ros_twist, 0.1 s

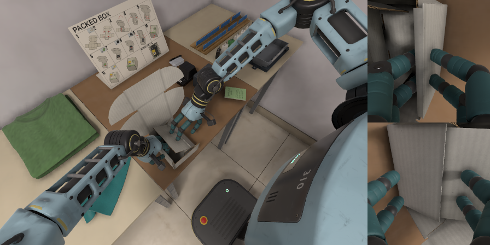R 427 -16 84, 5 52 -85, 6 85 52, 70, tips 19 -41 131, 19 45 131, -19 45 132, -19 -41 131. L 433 97 70, -2 -37 -93, 5 93 -37, 2, tips 18 8 129, 19 -11 132, -19 -12 131, -19 7 129. Base. Camera 209 185 654, 37 -35 -86, -72 -70 -2

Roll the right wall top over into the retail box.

right_twist: {linear: {x: 0.000, y: 0.000, z: 0.000}, angular: {x: 0.00, y: 0.00, z: 0.00}}
right_gripper: {position: 0.057}
right_thumb: {thumb_x: 0.000, thumb_y: 0.000, thumb_z: 0.000}
right_index: {index_x: 0.000, index_y: -0.012, index_z: -0.002}
right_middle: {middle_x: 0.000, middle_y: 0.025, middle_z: -0.003}
right_ring: {ring_x: 0.000, ring_y: 0.000, ring_z: 0.000}
left_twist: {linear: {x: 0.000, y: 0.000, z: 0.000}, angular: {x: 0.00, y: 0.00, z: 0.00}}
left_gripper: {position: 0.000}
left_thumb: {thumb_x: 0.000, thumb_y: 0.000, thumb_z: 0.000}
left_index: {index_x: 0.000, index_y: 0.000, index_z: 0.000}
left_middle: {middle_x: 0.000, middle_y: 0.000, middle_z: 0.000}
left_ring: {ring_x: 0.000, ring_y: 0.000, ring_z: 0.000}
cmd_vel: {linear: {x: 0.000, y: 0.000}, angular: {z: 0.00}}
